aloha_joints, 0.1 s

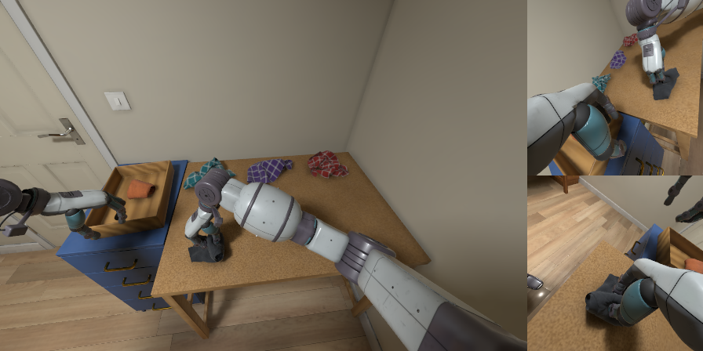R joints 60 13 -61 98 54 -89 -25, 558 135 865, 1 -30 -95, -4 95 -30, 6, tips 23 47 151, 30 74 154, 6 72 153. L joints 26 83 -20 114 90 -48 -18, 566 430 992, 0 0 -100, -77 64 0, 50, tips 22 -23 153, 30 -93 155, 6 -93 155. Torso joints 524. Base. Head -6 41. Camera 166 -9 1506, 75 -8 -66, -10 -99 0
[0.460, 1.452, -0.357, 1.995, 1.572, -0.833, -0.312, 0.42, 0.022, -0.023, 0.153, 0.030, -0.093, 0.155, 0.006, -0.093, 0.155, 1.055, 0.228, -1.057, 1.706, 0.949, -1.561, -0.440, 0.05, 0.023, 0.047, 0.151, 0.030, 0.074, 0.154, 0.006, 0.072, 0.153, 0.524, 0.000, 0.000, 0.000, -0.101, 0.720]

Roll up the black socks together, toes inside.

[0.458, 1.454, -0.356, 1.995, 1.575, -0.829, -0.314, 0.42, 0.022, -0.023, 0.153, 0.030, -0.093, 0.155, 0.006, -0.093, 0.154, 1.107, 0.158, -1.134, 1.640, 0.910, -1.640, -0.436, 0.00, 0.024, 0.067, 0.144, 0.029, 0.059, 0.149, 0.007, 0.068, 0.151, 0.523, 0.000, 0.000, 0.000, -0.102, 0.720]
